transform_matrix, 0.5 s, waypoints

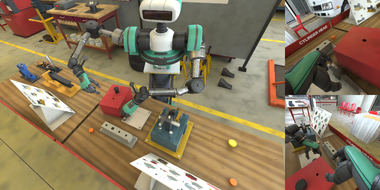R 371 -380 1040, -18 50 -85, 94 34 0, 29, tips 15 17 125, 15 77 125, 6 43 74, -10 40 66, -22 39 59. L 406 -204 873, -23 -24 -94, -73 68 0, 47, tips 15 -4 124, 15 -89 126, 6 -43 74, -10 -40 66, -22 -39 60. Base. Camera 938 73 1647, -66 -19 -73, -17 98 -10
right matrix: -0.290 0.940 -0.182 0.371 0.794 0.342 0.503 -0.380 0.534 0.001 -0.845 1.040; gripper: 0.029; thumb: 0.015 0.017 0.125; index: 0.015 0.077 0.125; middle: 0.006 0.043 0.074; ring: -0.010 0.040 0.066; little: -0.022 0.039 0.059
left matrix: -0.644 -0.729 -0.234 0.406 -0.686 0.685 -0.245 -0.204 0.339 0.003 -0.941 0.873; gripper: 0.047; thumb: 0.015 -0.004 0.124; index: 0.015 -0.089 0.126; middle: 0.006 -0.043 0.074; ring: -0.010 -0.040 0.066; little: -0.022 -0.039 0.060
base: 0.000 0.000 0.000

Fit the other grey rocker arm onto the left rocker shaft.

right matrix: -0.290 0.940 -0.180 0.371 0.797 0.342 0.498 -0.380 0.530 0.001 -0.848 1.040; gripper: 0.028; index: 0.015 0.078 0.126; middle: 0.006 0.044 0.073; ring: -0.010 0.040 0.065
left matrix: -0.644 -0.727 -0.239 0.402 -0.683 0.687 -0.247 -0.209 0.344 0.004 -0.939 0.835; gripper: 0.027; thumb: 0.015 -0.020 0.124; index: 0.015 -0.077 0.126; little: -0.021 -0.039 0.060
